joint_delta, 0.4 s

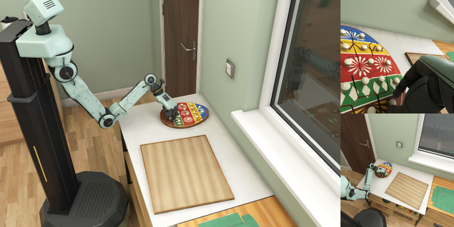R joints -37 18 105 -35 -104 53, 569 241 797, 1 0 -100, 87 -50 0, 9, tips 20 37 148, 21 75 150, 9 54 76, -13 52 68. Torso joints 529. Base. Camera 762 -1345 2025, -10 79 -60, 99 11 -2

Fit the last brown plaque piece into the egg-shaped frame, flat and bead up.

R534526557500447427499t500499500i500500500m499499508r500498509 B500500500
